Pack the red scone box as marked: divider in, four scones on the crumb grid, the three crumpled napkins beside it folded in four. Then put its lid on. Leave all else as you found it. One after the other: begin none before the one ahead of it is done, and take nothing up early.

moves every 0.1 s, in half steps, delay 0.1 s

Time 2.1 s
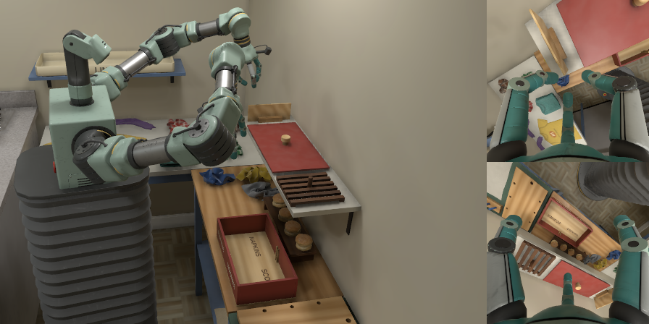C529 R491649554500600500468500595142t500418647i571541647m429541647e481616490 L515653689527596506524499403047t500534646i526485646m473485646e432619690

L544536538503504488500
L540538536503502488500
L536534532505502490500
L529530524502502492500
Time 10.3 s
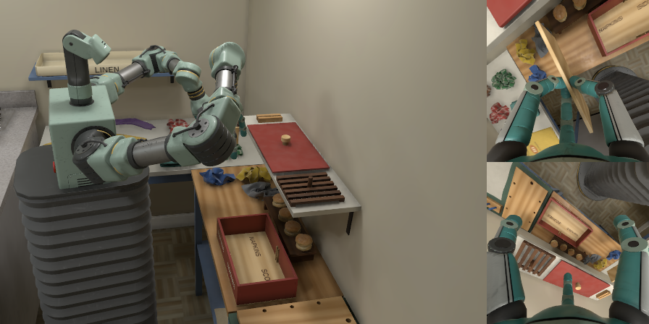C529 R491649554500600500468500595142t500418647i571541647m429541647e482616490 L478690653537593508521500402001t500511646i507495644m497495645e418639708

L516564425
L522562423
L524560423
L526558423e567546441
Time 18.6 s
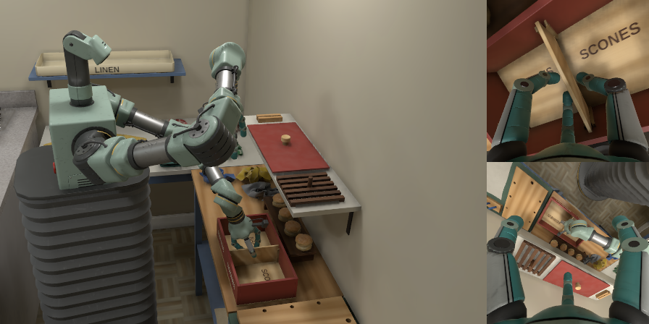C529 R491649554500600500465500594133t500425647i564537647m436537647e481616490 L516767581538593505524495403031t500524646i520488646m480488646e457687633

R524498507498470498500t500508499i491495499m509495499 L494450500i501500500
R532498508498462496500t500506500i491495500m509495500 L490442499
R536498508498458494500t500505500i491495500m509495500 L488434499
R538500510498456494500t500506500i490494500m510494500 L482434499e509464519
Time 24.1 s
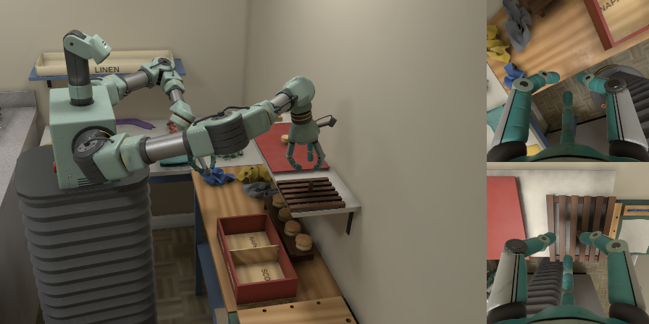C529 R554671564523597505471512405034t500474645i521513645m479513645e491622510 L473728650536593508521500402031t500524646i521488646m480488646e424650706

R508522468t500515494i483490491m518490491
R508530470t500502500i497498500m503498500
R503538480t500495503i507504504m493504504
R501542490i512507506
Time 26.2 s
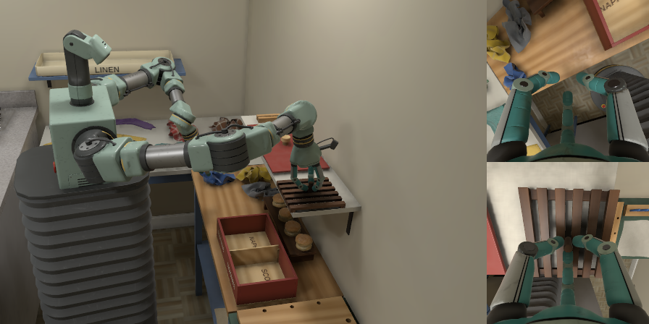C529 R556685559523597505471512405013t500485647i514508647m489507647e492630505 L473728650536593508521500402031t500524646i521488646m480488646e424650706

Rt500501499i499499499m501499499
Rt500507496i491495494m509495494
R498498500t500514492i483490489m517490488
Rt500518490i479488486m521488485
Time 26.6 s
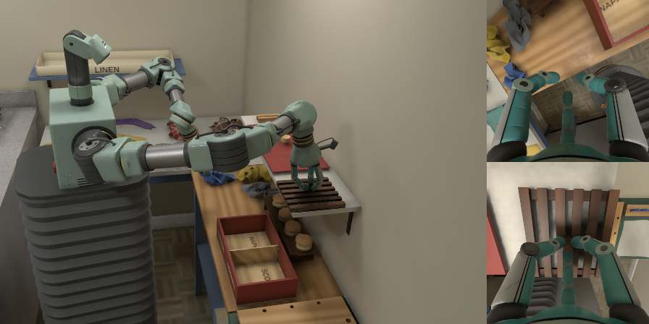C529 R556686558523597505471512405009t500487646i512507646m491506646e492630505 L473728650536593508521500402031t500524646i521488646m480488646e424650706

hold
Rt500516491
hold
Ri480488486
hold
R496494500
R496484500
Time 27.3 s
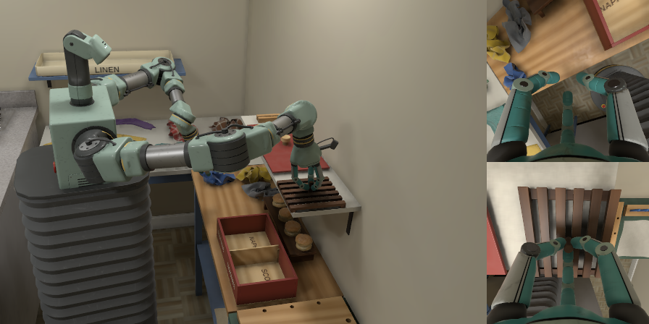C529 R556685559523597505471512405008t500488646i512507646m491505646e492630505 L473728650536593508521500402031t500524646i521488646m480488646e424650706

R492472498
R480462497
R462458494
R440462491
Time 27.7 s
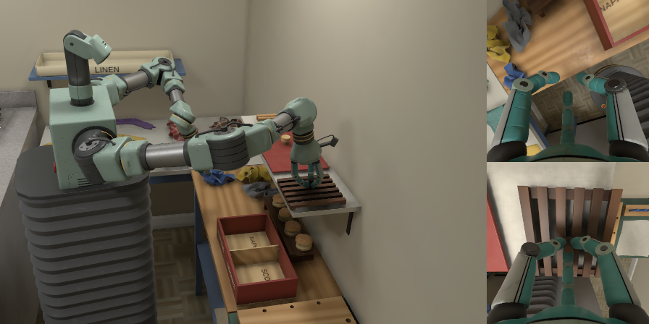C529 R555682558523597505471512405008t500488646i511507646m491505646e491628505 L473728650536593508521500402031t500524646i521488646m480488646e424650706

R423470488
R413480485
R411488485
R411496485
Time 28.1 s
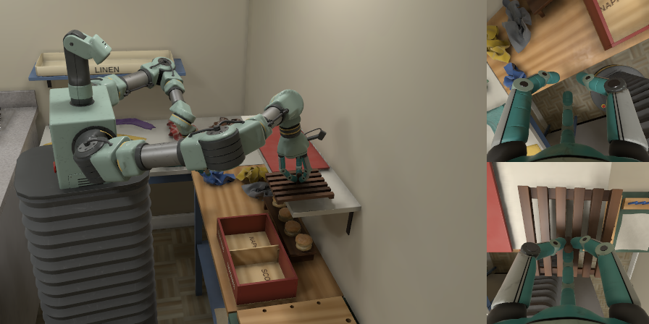C529 R544677557524597505471512405008t500488646i511507646m491505646e488625497 L473728650536593508521500402031t500524646i521488646m480488646e424650706

R411502485500498500500
R411508485
R413514485
R413518485500498502500
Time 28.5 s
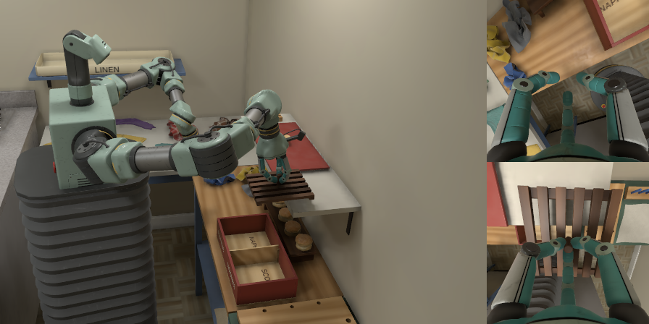C529 R529678554524597505472512405008t500488646i511507646m491505646e484625488 L473728650536593508521500402031t500524646i521488646m480488646e424650706

R417524488
R422536492
R432550496
R448564503
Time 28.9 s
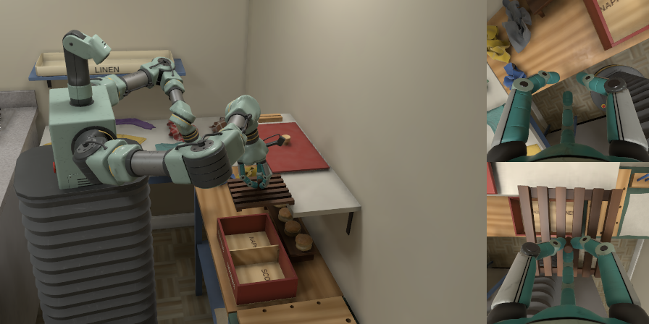C529 R513683552524597505473512405008t500488646i511507646m491505646e481628481 L473728650536593508521500402031t500524646i521488646m480488646e424650706

R462574506
R474580509
R480582507
R486582505502498500500
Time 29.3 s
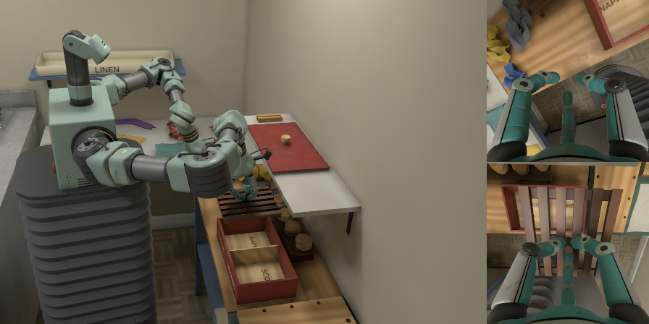C529 R507697553523597505472512405008t500488646i511507646m491505646e483635481 L473728650536593508521500402031t500524646i521488646m480488646e424650705

R490584505
R494584504i481487487
R496584504500500500500
R500584504
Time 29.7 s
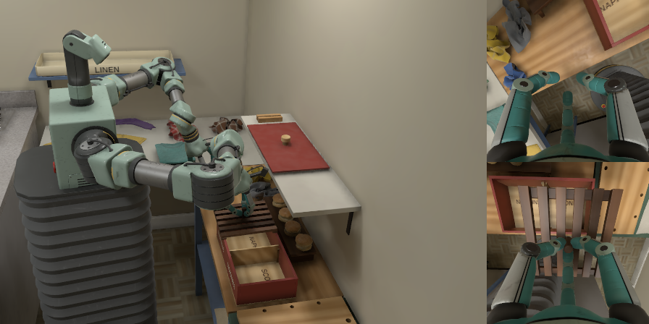C529 R506710554523597506473512404008t500488646i511507646m491505646e484642481 L473728650536593508521500402031t500524646i521488646m480488646e424650705

R502584504
R504586502
R506584502
R514582505
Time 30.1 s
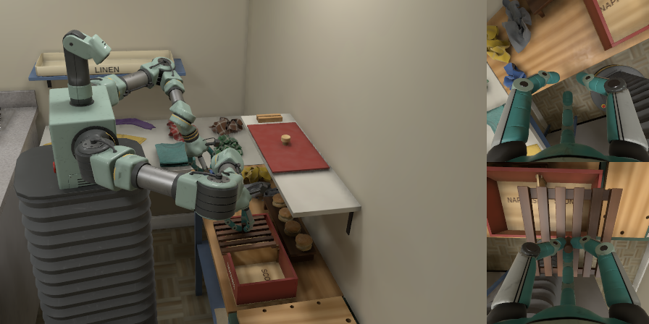C529 R507725555523597506473512404008t500488646i512507646m491505646e486650483 L473728650536593508521500402031t500524646i521488646m480488646e424650705

R524578507
R536572510
R547564513
R551552513
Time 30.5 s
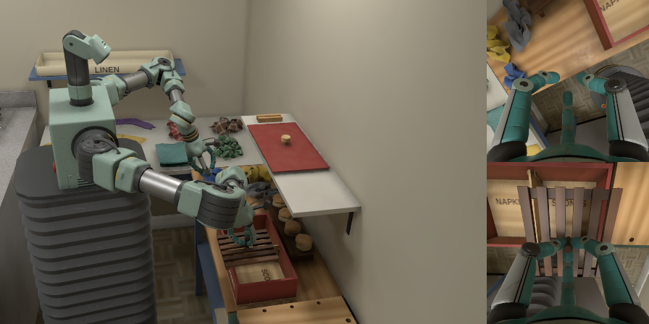C529 R512741556523597506473512404008t500488646i512507646m491505646e488661488 L473728650536593508521500402031t500524646i521488646m480488646e424650706

R549542513
R540530510
R530520508
hold
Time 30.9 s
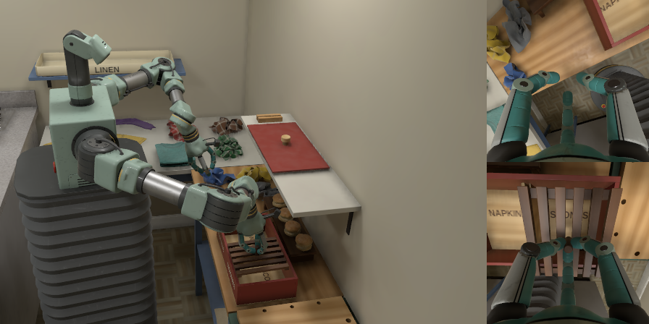C529 R520748558523597506473512404008t500488646i512507646m491505646e489664491 L473728650536593508521500402031t500524646i521488646m480488646e424650706

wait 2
R498496500
hold
R498498500
R500502500
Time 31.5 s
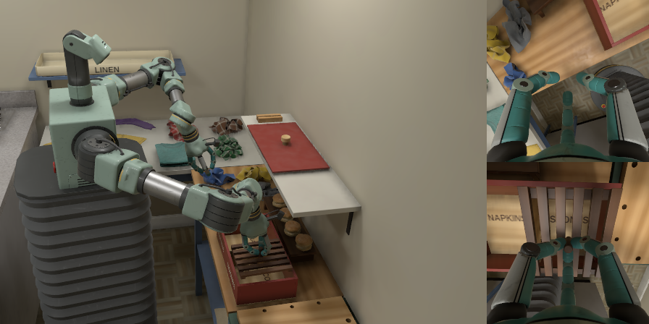C529 R522750558523597506473512404008t500488646i512507646m491505646e490665492 L473728650536593508521500402031t500524646i521488646m480488646e424650706

R502508498500500502500
R502514498500500504500
R502520498500500506500e505508516
R502528500
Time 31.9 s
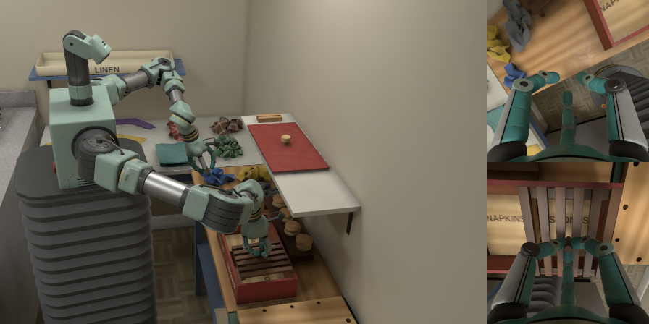C529 R522752558521597506473512404008t500488646i512507646m491505646e490666493 L473728650536593508521500402031t500524646i521488646m480488646e424650706

R500532500
R498534500
R496534500
R498534500
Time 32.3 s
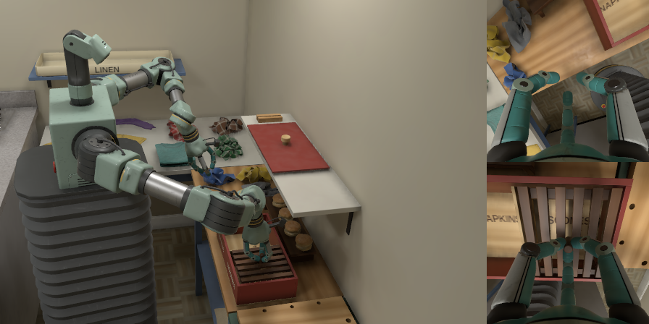C529 R523757558520598506473511404008t500488646i512507646m491505646e490669494 L473728650536593508521500402031t500524646i521488646m480488646e424650706

R498536500500500500500
R498536500
R496534500
R496534500
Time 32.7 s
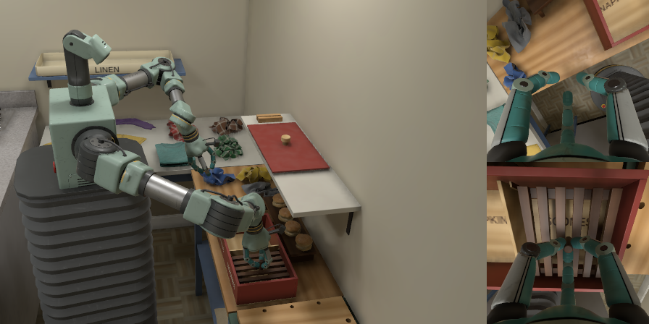C529 R523765558520598506473511404008t500488646i512507646m491505646e490674496 L473728650536593508521500402031t500524646i521488646m480488646e424650706

R498534500
R498532500
R498528500
R496520500
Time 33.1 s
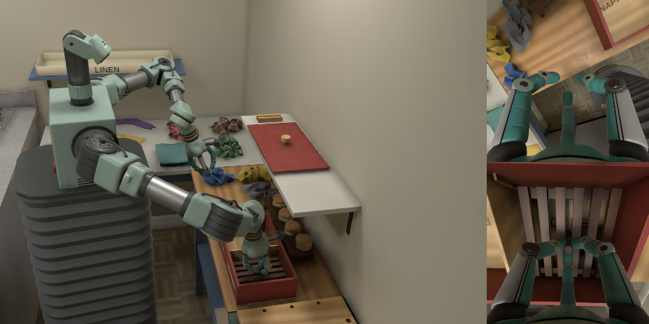C529 R523770558520598506473511404008t500488646i512507646m491505646e489677498 L473728650536593508521500402031t500524646i521488646m480488646e424650705

R498514500
hold
hold
hold
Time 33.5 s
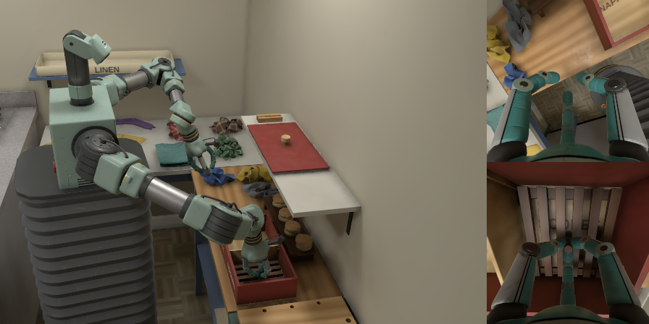C529 R523774558520598506473511404008t500488646i512507646m491505646e489679499 L473728650536593508521500402031t500524646i521488646m480488646e424650705

hold
hold
R498498498
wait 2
Rt500509495i490493494m510494494
Rt500501500i499500500m501500500
Rt500499500i501501500m499501500
Rt500497500i502501500m498501500
Rt500497499i503502499m497502499
Rt500492500i507504500m492505500
R498498500t500492500m491505500
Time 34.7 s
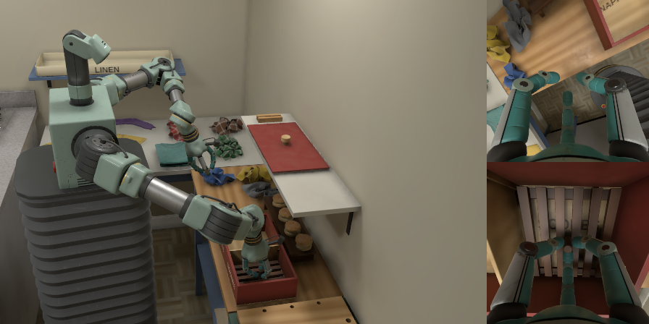C529 R523774558520598506472511404014t500484646i514508646m489507646e489679498 L473728650536593508521500402031t500524646i521488646m480488646e424650706

Rt500494500i504502501m493504501
Rt500498500
hold
hold
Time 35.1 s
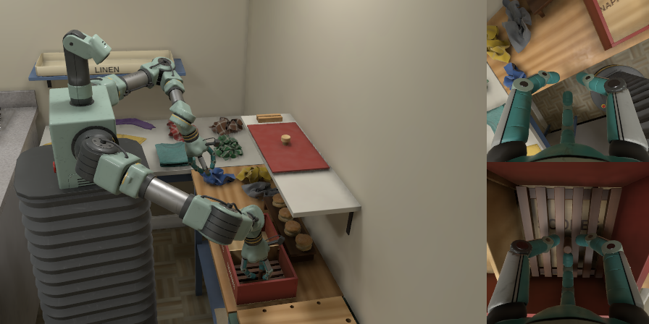C529 R523774558520598506473511404029t500477646i520511647m480512646e489679498 L473728650536593508521500402031t500524646i521488646m480488646e424650705

hold
R498488500
R496476500
R496460498
R494448498
R492436498
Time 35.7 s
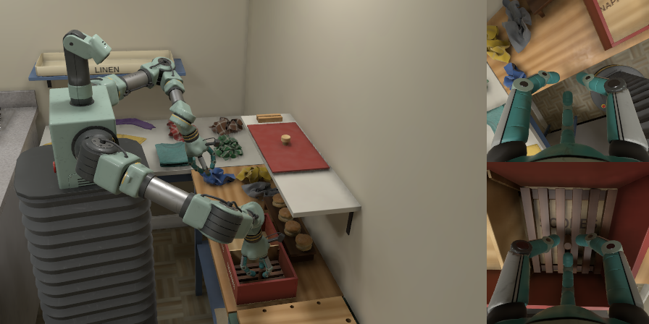C529 R523770558520598506473511404029t500477646i520511647m480512646e489678498 L473728650536593508521500402031t500524646i521488646m480488646e424650705

R490430497
R490426497
R488426497
R486428495
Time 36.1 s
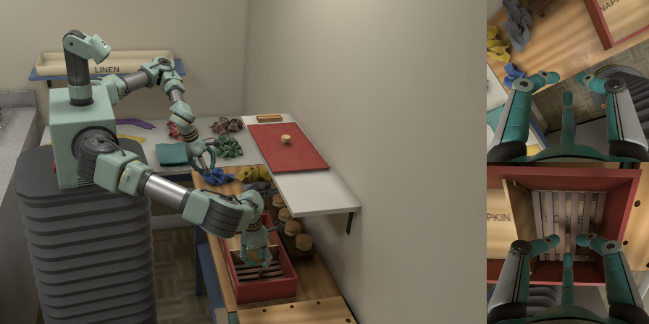C529 R522759557520598506473511404029t500477646i520511647m480512646e489671494 L473728650536593508521500402031t500524646i521488646m480488646e424650706

R484428495
R486434495
R486440497
R488454497
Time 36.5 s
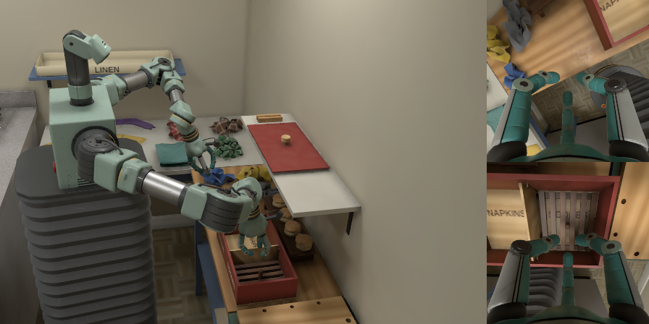C529 R519746557520598506473511404029t500477646i520511647m480512646e489662490 L473728650536593508521500402031t500524646i521488646m480488646e424650706

R490464497
R494478498
hold
hold
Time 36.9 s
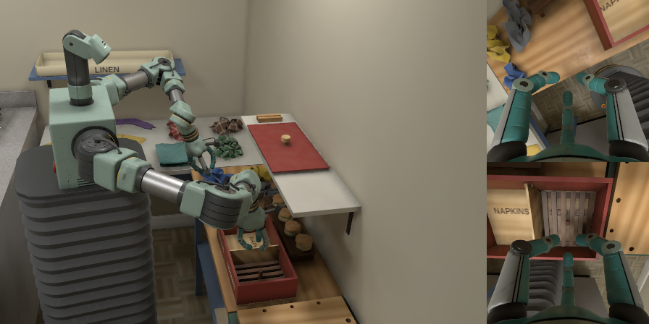C529 R518741556520598506473511404029t500477646i520511647m480512646e489660489 L473728650536593508521500402031t500524646i521488646m480488646e424650706

hold
B501503499
B503511497
B505524494
B508536491
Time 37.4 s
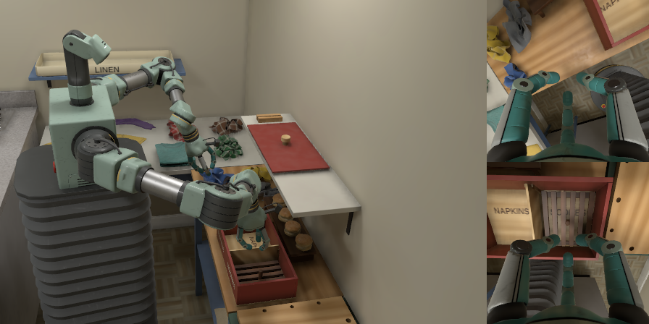C529 R518742557520598506472511405029t500477646i520511647m480512646e488660490 L473728650536593508521500402031t500524646i521488646m480488646e425650707

B511547488
B514556486
B515563485
R498498500 B516565484
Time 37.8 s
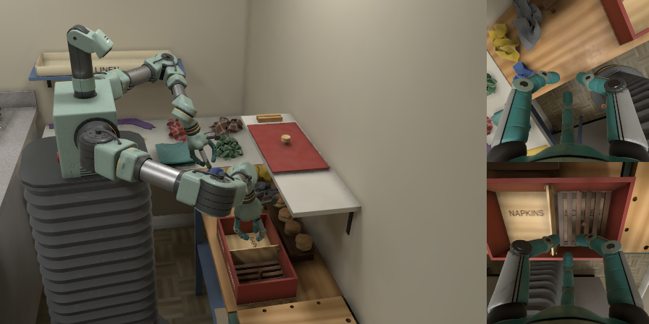C529 R516741571520598505469511405029t500477646i520511647m480512646e485660505 L474728666537593507518500402031t500524646i521488646m480488646e426650724

B515564483
B515561484
B513556486
B511548488
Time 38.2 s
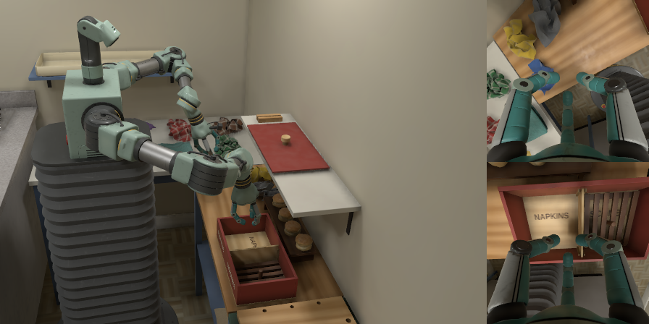C529 R513741592520598504465511407029t500477646i520511647m480512646e478660526 L476728689537593505514500401031t500524646i521488646m480488646e432650747

B509538490
B506526494
B503513497
hold
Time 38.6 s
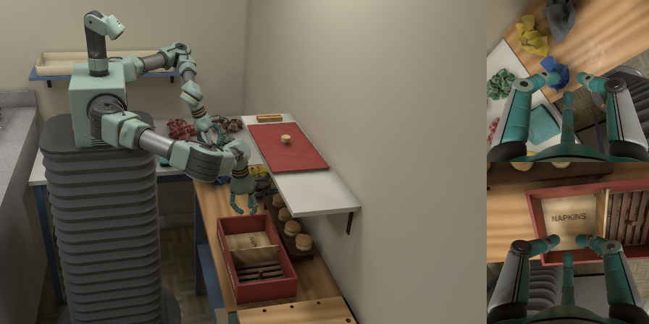C529 R512741605520598503462511408029t500477646i520511647m480512646e475660540 L477728703537593503511499401031t500524646i521488646m480488646e435650762

hold
hold
hold
hold
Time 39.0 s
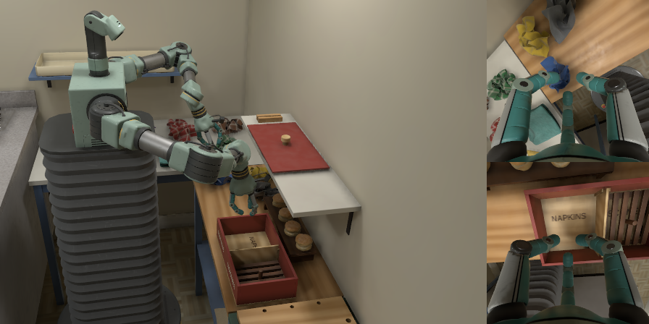C529 R512742604520598504462511408029t500477646i520511647m480512646e475660541 L477728702537593504510500401031t500524646i521488646m480488646e435650763

hold
hold
hold
hold
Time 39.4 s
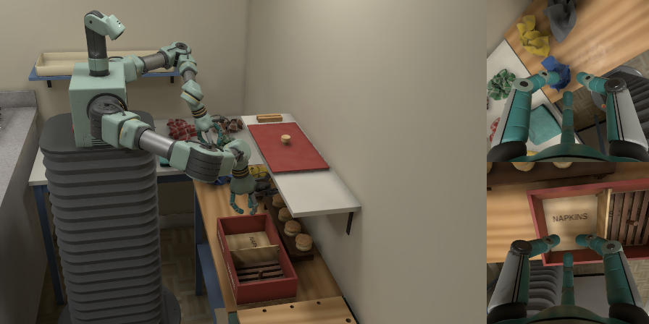C529 R512741605520598503462511408029t500477646i520511647m480512646e476660541 L477728703537593504511500401031t500524646i521488646m480488646e435650763

hold
hold
hold
hold
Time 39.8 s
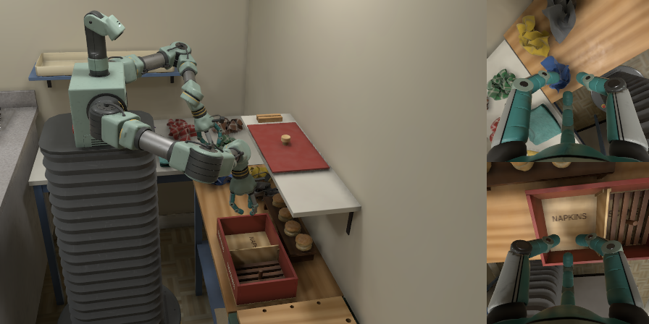C529 R512741605520598504462511408029t500477646i520511647m480512646e475660541 L477728702537593504511500401031t500524646i521488646m480488646e435650763

hold
R498496500e502504504 Le500504500
Re502506502 Le500504500
Re502510502 Le498506502
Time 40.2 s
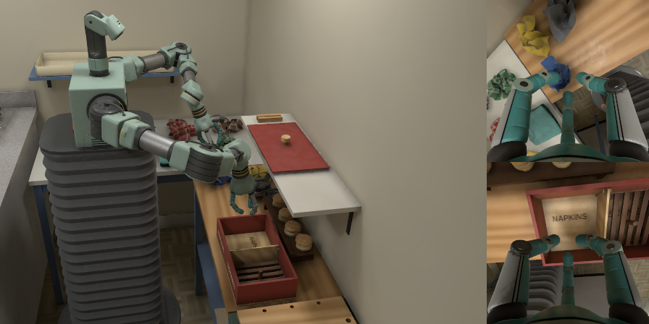C529 R512741605520598503462511408029t500477646i520511647m480512646e475660541 L477728703537593504511500401031t500524646i521488646m480488646e435650763

Re502510500 L498496500e498508502
Re502512500 Le498510500
Re502512500 Le496510502
R496496500e500516500 L496496500e496510500
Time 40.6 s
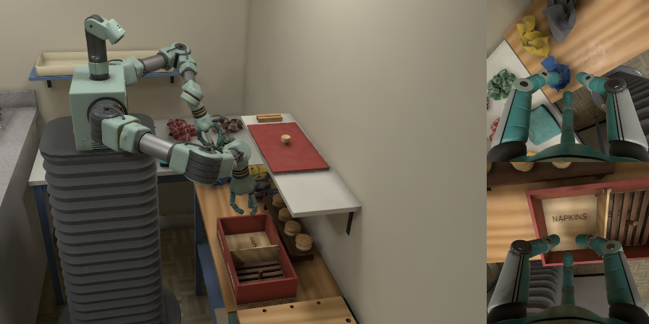C529 R512741605520598504462511408029t500477646i520511647m480512646e475661540 L478728703537593504511500401031t500524646i521488646m480488646e435651764

Re500516500 Le494512502
Re500518500 Le496512500
Re500518500 Le494514500
R498496500e500520500 Le494516500
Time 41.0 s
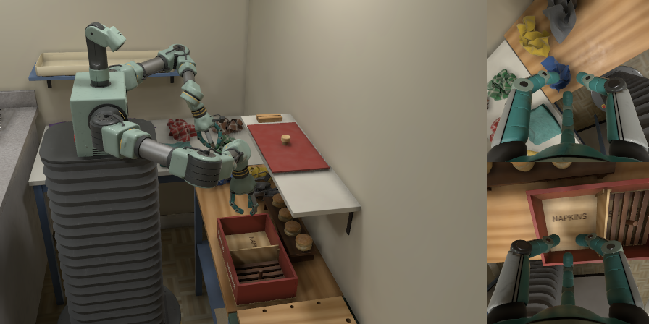C529 R512741605520598503462511408029t500477646i520511647m480512646e475665539 L477728703537593504511500401031t500524646i521488646m480488646e433653764

Re500522500 Le492518500
Re500524500 Le492520500
Re500522500 Le492518500
Re500520500 Le492518500
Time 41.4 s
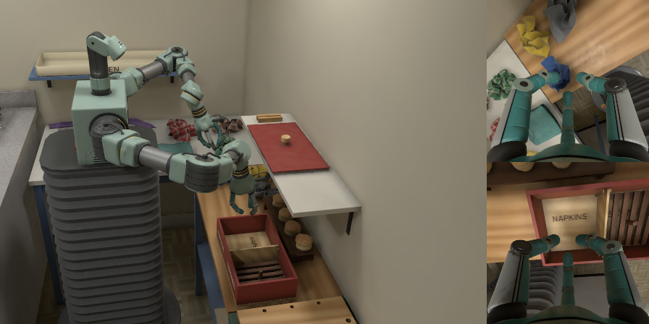C529 R512741605520598504462511408029t500477646i520511647m480512646e475668539 L477728703537593504511500401031t500524646i521488646m480488646e432655764

Re500520502 Le492516498
Re498522502 Le492518498
Re498524502 Le490520499
Re498524502 Le490522499
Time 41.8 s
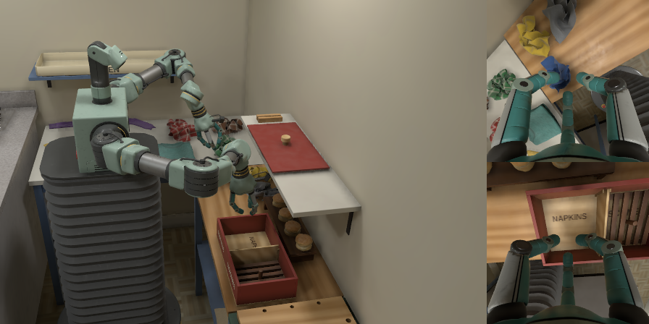C529 R512741605520598504462511408029t500477646i520511647m480512646e474672538 L477728703537593504511500401031t500524646i521488646m480488646e430659764

Re498524502 Le490522499
Re498524504 Le490522499
Re498524504 Le490522497
Re498526504 Le490524497
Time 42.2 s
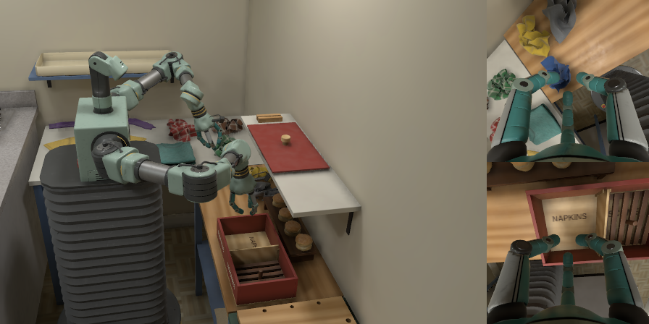C529 R512741605520598504462511408029t500477646i520511647m480512646e473676538 L477728703537593504511500401031t500524646i521488646m480488646e428662764

Re498524504 Le490524497
Re498524504 Le490524497
Re498524506 Le490524495
Re496526506 Le490526495
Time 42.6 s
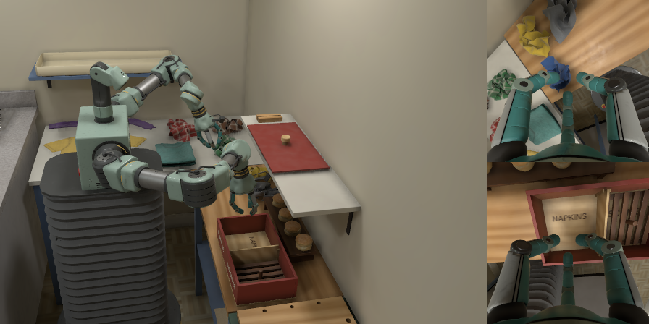C529 R512741605520598504462511408029t500477646i520511647m480512646e472679538 L477728703537593504511500401031t500524646i521488646m480488646e426665764

Re496526506 Le490526495
Re496526506 Le490526495
Re496524506 Le490526495
R498498500e496524508 Le492526492
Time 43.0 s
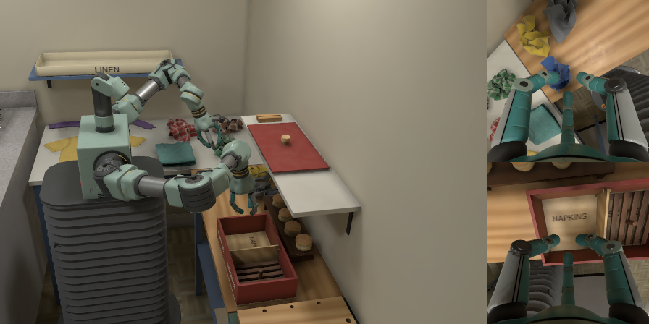C529 R512741605520598504462511408029t500477646i520511647m480512646e471683538 L477728703537593504511500401031t500524646i521488646m480488646e424669763

Re496524508 Le492526492
Re496524508 Le492526492
Re496522508 L498500500e494524492
Re498518508 Le496520494
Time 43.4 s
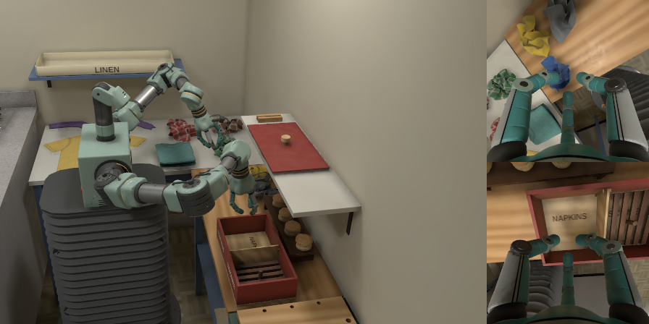C529 R512741605520598503462511408029t500477646i520511647m480512646e470687539 L477728703537593504511500401031t500524646i521488646m480488646e422673762

Re498516506 Le496516494
Re500512506 Le498514496
Re500512506 Le498514496
R498500500
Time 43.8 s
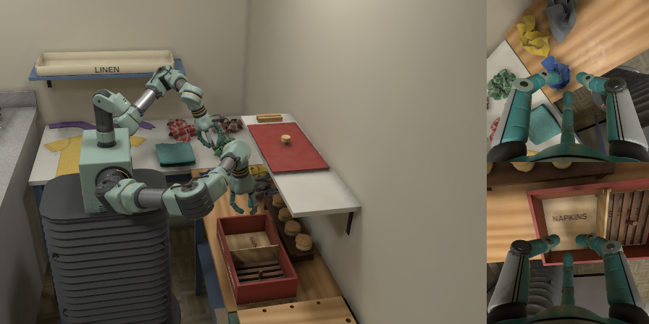C529 R512741605520598504462511408029t500477646i520511647m480512646e469690540 L477728703537593504511500401031t500524646i521488646m480488646e420676761

Re500510504 Le500510496
hold
hold
hold
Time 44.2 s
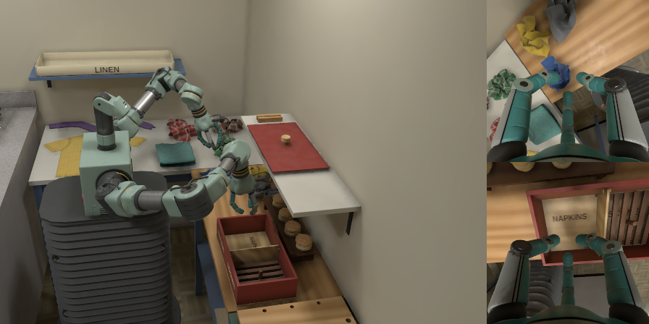C529 R512741605520598503462511408029t500477646i520511647m480512646e469691540 L477728703537593504511500401031t500524646i521488646m480488646e420678761

hold
hold
R502500498498496498500t500495500i505503500m495502500
R506502496498492496500t500486500i512507500m488507500
R512504491496486494500t500479500i519511500m481511500
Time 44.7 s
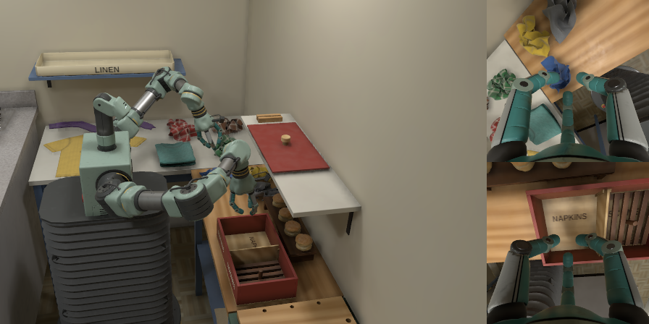C529 R512741605520598503463511408031t500476646i520512647m480512646e469691540 L477728703537593504511500401031t500524646i521488646m480488646e420678761

R517504489495480490500t500481500i517510500m483510500
R523506487493476488500
R525506487493472486500
R525508487493472488500
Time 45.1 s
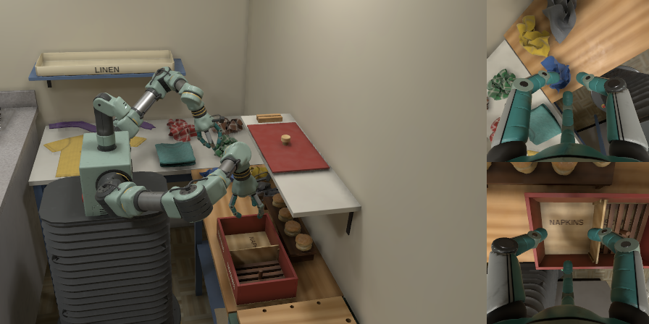C529 R516742603525597503475509404075t500454647i539523647m461523647e468692539 L477728703537593504511500401031t500524646i521488646m480488646e420678761

R527508486493470486500
R527508484493470486500
R527508484493470486500
R527508484493472486500
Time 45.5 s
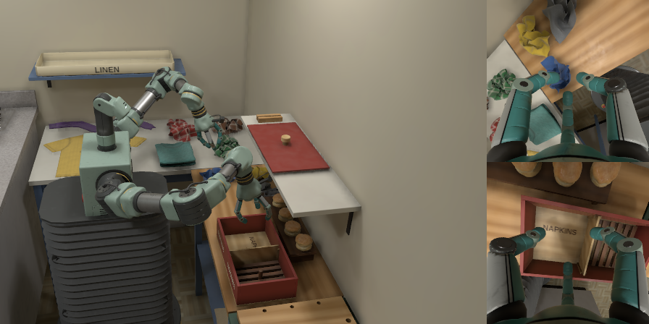C529 R521744600532595504493507400077t500453646i540523647m460523646e467694536 L477728703537593504511500401031t500524646i521488646m480488646e420678761

R527508486493472486500
R525508487493472486500
R525510487493470486500
R525510485491470486500
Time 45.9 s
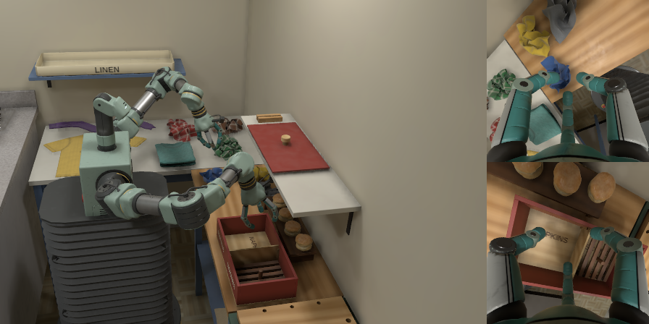C529 R526746598538592506508503400077t500453646i540523647m460523646e467695535 L477728703537593504511500401031t500524646i521488646m480488646e420678761

R525510485491470486500
R525508485491472486500
R525508487491472486500
R525508485489474487500
